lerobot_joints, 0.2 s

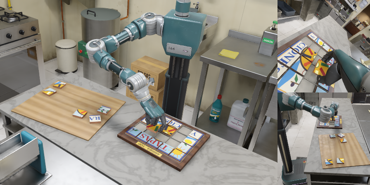R joints 70 36 -84 99 83 -50 -16, 510 27 67, 0 0 -100, 26 97 0, 49, tips 15 14 124, 24 78 125, 7 79 125, -10 42 56, -22 42 51. Torso joints 764. Base. Camera 1572 273 897, -82 -26 -52, -34 94 6
{"j1.pos": 70.0, "j2.pos": 36.3, "j3.pos": -84.2, "j4.pos": 99.1, "j5.pos": 82.8, "j6.pos": -50.5, "j7.pos": -16.3, "grip.pos": 51, "thumb_x.pos": 14.8, "thumb_y.pos": 14.2, "thumb_z.pos": 124.3, "index_x.pos": 24.2, "index_y.pos": 78.3, "index_z.pos": 125.3, "middle_x.pos": 6.6, "middle_y.pos": 78.5, "middle_z.pos": 125.2, "ring_x.pos": -10.0, "ring_y.pos": 42.5, "ring_z.pos": 56.1, "little_x.pos": -22.0, "little_y.pos": 41.6, "little_z.pos": 50.7, "t1.pos": 764.0, "forward.pos": 0.0, "left.pos": 0.0, "turn_left.pos": 0.0}

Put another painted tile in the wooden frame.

{"j1.pos": 69.4, "j2.pos": 31.0, "j3.pos": -84.7, "j4.pos": 95.4, "j5.pos": 79.7, "j6.pos": -49.8, "j7.pos": -13.0, "grip.pos": 36, "thumb_x.pos": 15.7, "thumb_y.pos": 29.2, "thumb_z.pos": 122.3, "index_x.pos": 22.7, "index_y.pos": 70.2, "index_z.pos": 124.4, "middle_x.pos": 6.3, "middle_y.pos": 71.4, "middle_z.pos": 123.9, "ring_x.pos": -10.1, "ring_y.pos": 42.7, "ring_z.pos": 55.9, "little_x.pos": -21.6, "little_y.pos": 41.7, "little_z.pos": 51.0, "t1.pos": 764.1, "forward.pos": 0.0, "left.pos": 0.0, "turn_left.pos": 0.0}
